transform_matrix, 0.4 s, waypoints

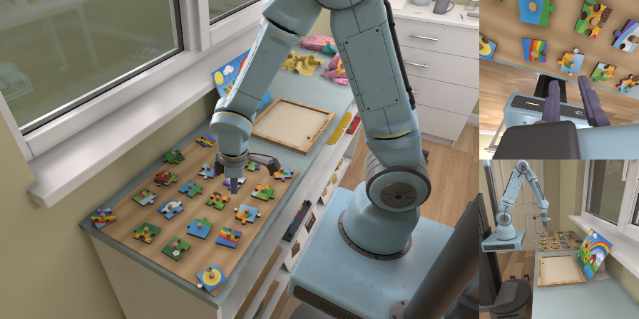R 384 105 935, 0 0 -100, 53 -85 0, 25. Base. Camera 72 604 1504, 40 -67 -63, -86 -51 0
matrix: 0.848 0.529 -0.003 0.384 0.529 -0.848 -0.005 0.105 -0.005 0.003 -1.000 0.935; gripper: 0.025
base: 0.000 0.000 0.000

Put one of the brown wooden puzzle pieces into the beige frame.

matrix: 0.696 0.718 -0.003 0.362 0.718 -0.696 0.002 0.167 0.000 -0.003 -1.000 0.866
